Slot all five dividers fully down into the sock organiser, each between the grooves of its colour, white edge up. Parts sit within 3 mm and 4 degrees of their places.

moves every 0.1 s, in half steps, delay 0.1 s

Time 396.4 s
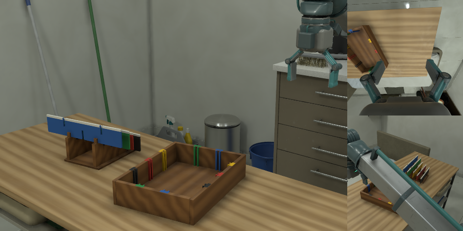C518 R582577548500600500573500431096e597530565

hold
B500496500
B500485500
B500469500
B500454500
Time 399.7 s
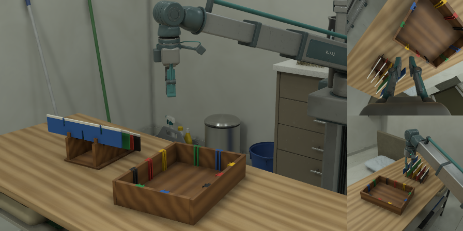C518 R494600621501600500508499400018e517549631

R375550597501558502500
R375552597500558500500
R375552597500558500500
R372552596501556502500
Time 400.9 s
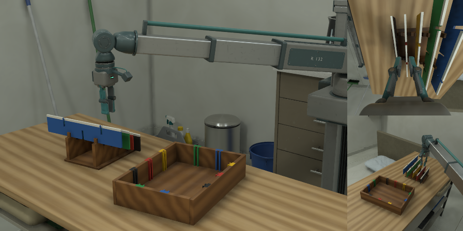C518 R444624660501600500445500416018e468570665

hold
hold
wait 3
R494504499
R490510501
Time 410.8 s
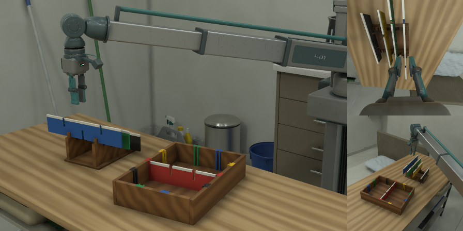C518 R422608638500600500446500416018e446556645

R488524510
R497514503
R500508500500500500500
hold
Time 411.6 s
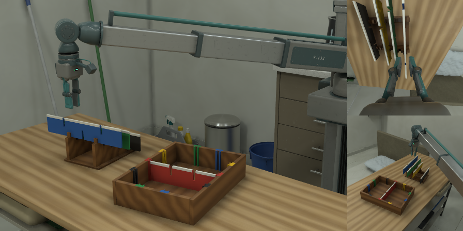C518 R418613641500600500446500416018e442560648

R500552500
R500566500
R500568500
R500560500
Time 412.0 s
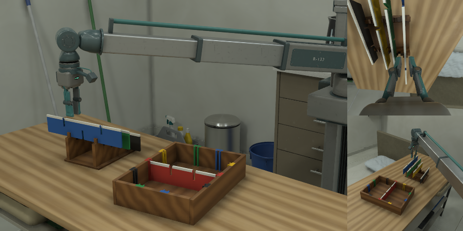C518 R418621641500600500446500416018e442566648

R500546500
R500532500500502500482
R500516500
R500508500
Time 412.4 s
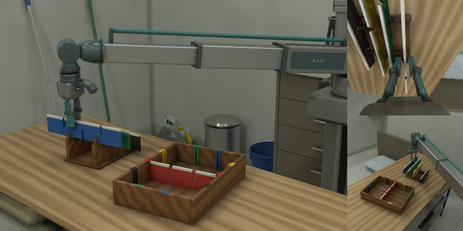C518 R418628641500600500446500416017e442574648

R500504500500500500500
hold
hold
hold
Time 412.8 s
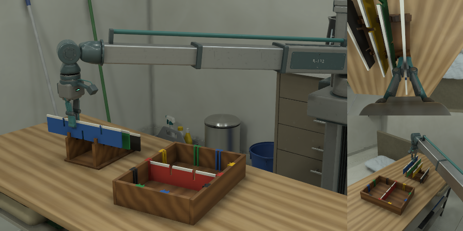C518 R418629641500600500445500416004e442574648

hold
R500486500
R502470499
R508448494500498500500
R521434485500494500500
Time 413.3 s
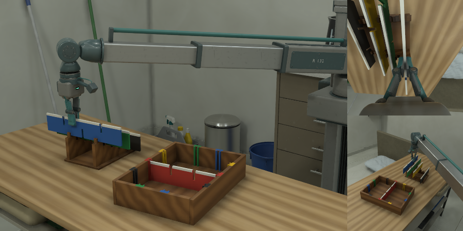C518 R418626641500600500445500416004e442573648

R544436466500486500500
R570446447500476500500
R595464426499460498500
R611478415500446497500
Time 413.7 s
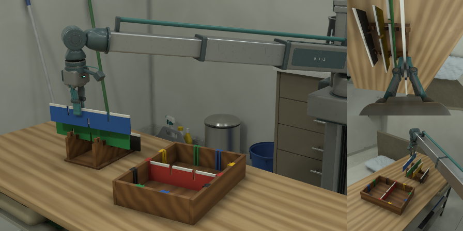C518 R426616635500600500453500412004e448564644

R619494408500434497500
R620502407500430497500
R620506407499428498500
R620508407499426498500
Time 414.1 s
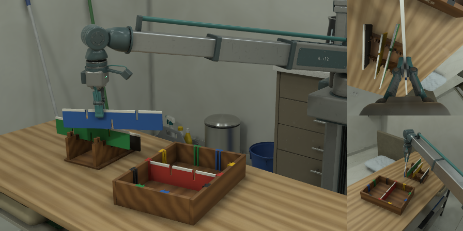C518 R445615620501600500488500401004e465562631

R622510406500426497500
R622510406500426497500
R620510407500426497500
R620510407500426497500
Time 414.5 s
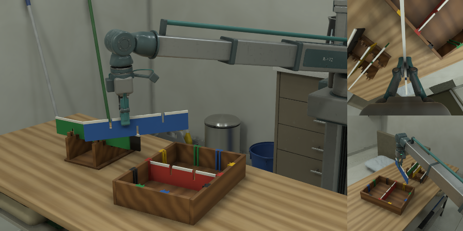C518 R465617604502600501530500405004e484564617

R620510407500426497500
R619512406502426499500
R619514406502430499500
R619518408502436499500
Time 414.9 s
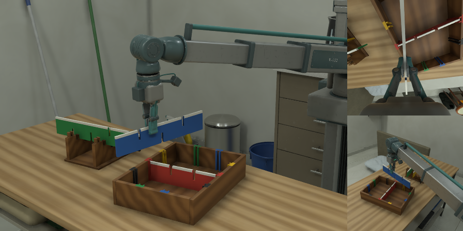C518 R485619589502600502567500425004e502565603

R611524415500448497500
R599530425499464498500
R575536443499480498500
R550538460500490500500
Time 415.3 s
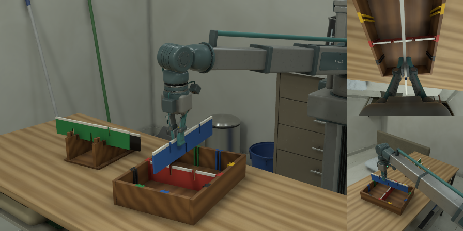C518 R503623575502600503585500447004e519569590

R526534481
R511526491
R502516499
hold
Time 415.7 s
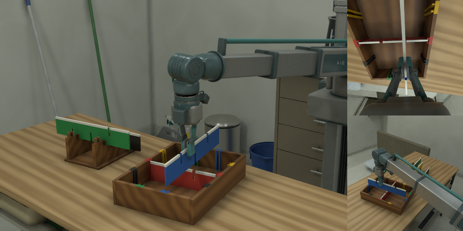C518 R508628571501600503587500450004e525574586

hold
hold
R500508500
R500518500
R499522498
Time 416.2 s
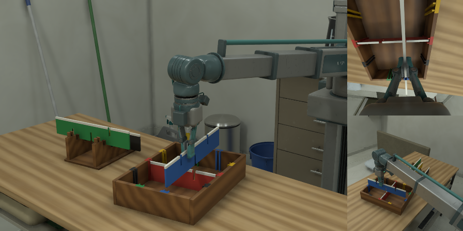C518 R508629571502600503586500450004e525575586

R497518497
R497512497
R499510498498500501500
R500516500497500503500
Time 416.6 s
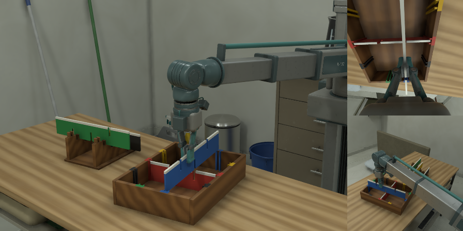C518 R507632571502600503586500450004e525578586

R501522502496500501500
R501532502496500501500
R501540502
R501546502498500501500
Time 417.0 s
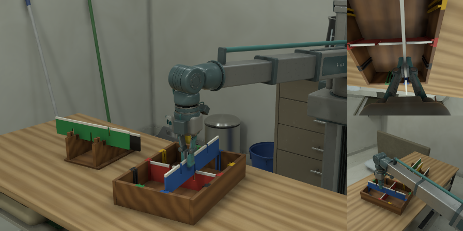C518 R508636571501600501586500450004e526581587

R501546502
R501546502
R500544500
R500538500
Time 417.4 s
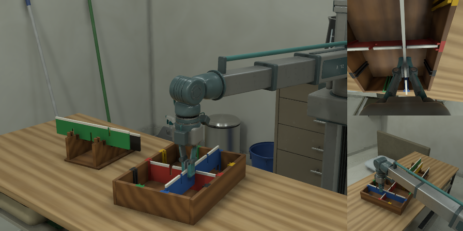C518 R508644571500600500586500450004e526587588

R500530500
hold
R500510500
hold
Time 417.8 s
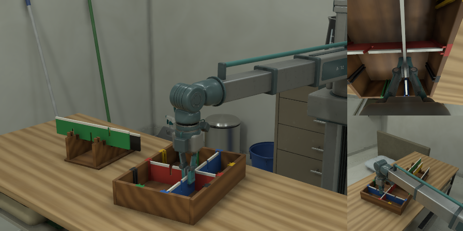C518 R508648571500600500586500450004e526592588

hold
R500506500500500500512
hold
R500504500
R501494502
R501480502
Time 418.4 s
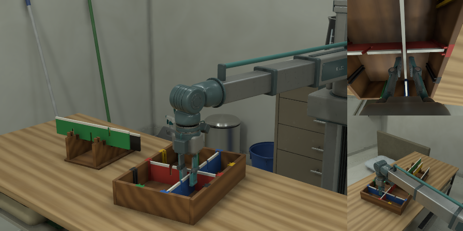C518 R508649571500600500586500450018e526592588

R498464501
R495438504500498500500
R491414511500496500500
R472402532500486500500
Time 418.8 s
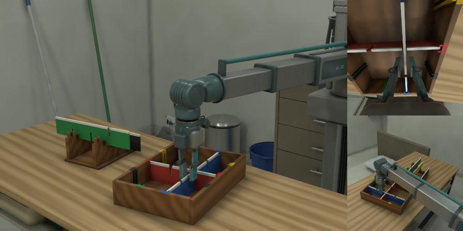C518 R508644571500600500587500450018e526588588

R451404557500476500500
R424420584500456500500
R408436603500442500500
R396454616500430500500
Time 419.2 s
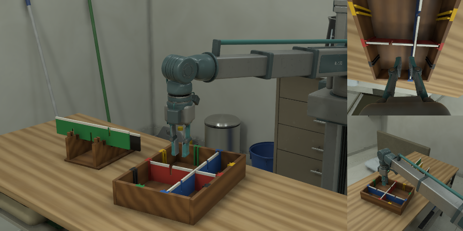C518 R501628579500600500592500461018e520574595

R391466622500424500500
R388474625500422500500
R389480626500420500500
R388482625500420500500
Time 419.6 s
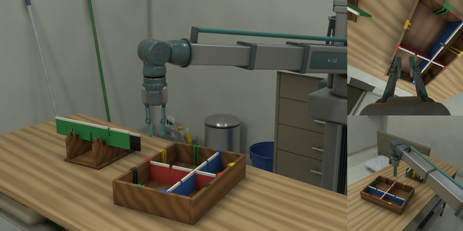C518 R484621599500600500600500501018e504568612

R388482625501420502500
R387482626501420502500
R388482628501420502500
R388484628500422500500
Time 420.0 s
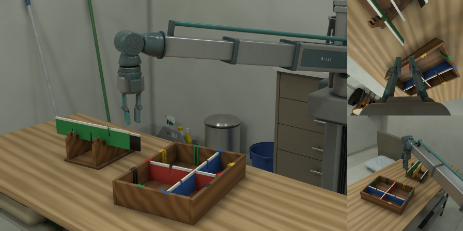C518 R465618619500600500590500545018e487565630

R390486624500428500500
R394494617500442500500
R405502605501458502500
R429516583501474502500
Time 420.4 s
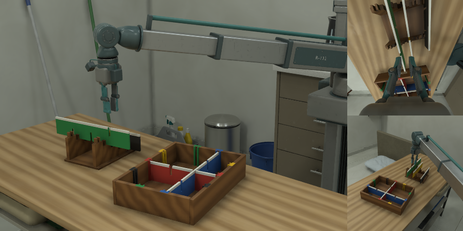C518 R447616640501600499564500577018e470563648

R449528558501486502500
R473532533
R487528513
hold
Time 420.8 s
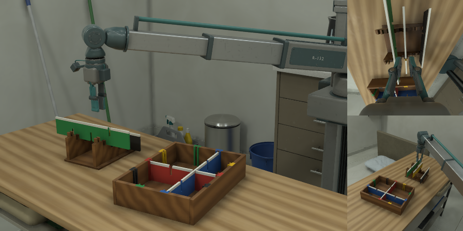C518 R437619651500600500554500584018e461566658

R500506500
R500502500
hold
hold
hold
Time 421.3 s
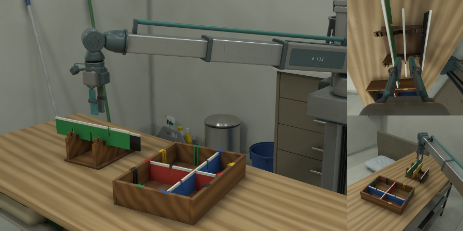C518 R436622652500600500555500584018e460568658

R500512500
R500528500
R500552500
R500566500
R500570500
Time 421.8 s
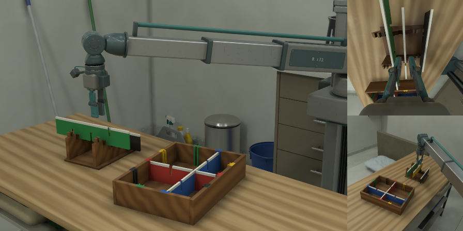C518 R436625652500600500555500584018e460571658

R500562500
R500546500
R500532500500500500482
R500516500
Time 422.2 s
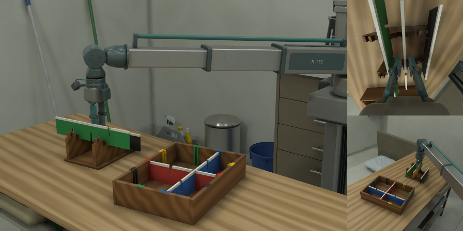C518 R436636652500600500555500584018e460581658

R500508500
hold
hold
hold
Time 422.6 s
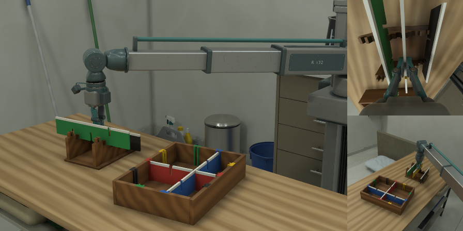C518 R436638652500600500555500584004e460583658

hold
R500484500
R500464500
R500428500500506500500
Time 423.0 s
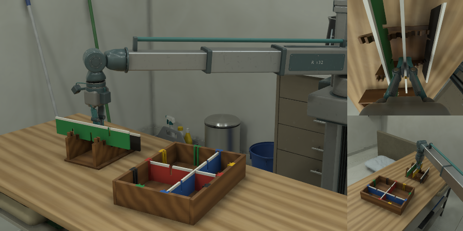C518 R436638652500600500555500584004e460583658

R500400500500516500500
R500378500500532500500
R503372497500548500500
R510378494500564500500
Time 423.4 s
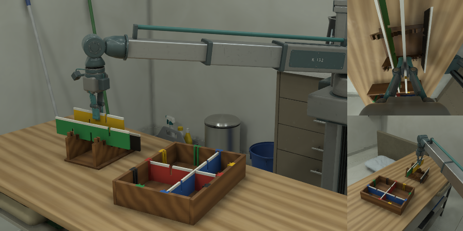C518 R436624652500600500561500580004e460570658

R523392486500574500500
R535410476501578502500
R550428466503578500500
R562444459503578500500
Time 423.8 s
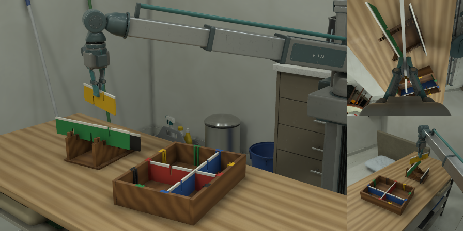C518 R439605650500600500586500551004e463553657

R572462453502580499500
R577476451500580500500
R580486449500580500500
R580496449502580499500
